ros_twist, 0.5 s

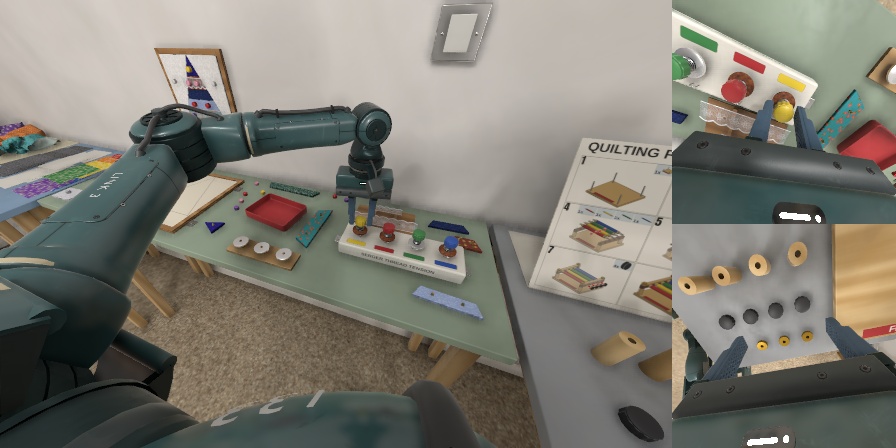R 314 -475 141, 0 0 -100, 0 -100 0, 110. L 512 120 83, 0 0 -100, -21 98 0, 30. Base. Head 21 40. Camera 109 30 405, 72 27 -64, 35 -94 0

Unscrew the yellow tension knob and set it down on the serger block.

right_twist: {linear: {x: 0.000, y: 0.000, z: 0.000}, angular: {x: 0.00, y: 0.00, z: 0.00}}
right_gripper: {position: 0.110}
left_twist: {linear: {x: 0.000, y: -0.001, z: 0.000}, angular: {x: -0.01, y: 0.00, z: 1.89}}
left_gripper: {position: 0.016}
cmd_vel: {linear: {x: 0.000, y: 0.000}, angular: {z: 0.000}}
head: {pan: 0.00, tilt: 0.00}
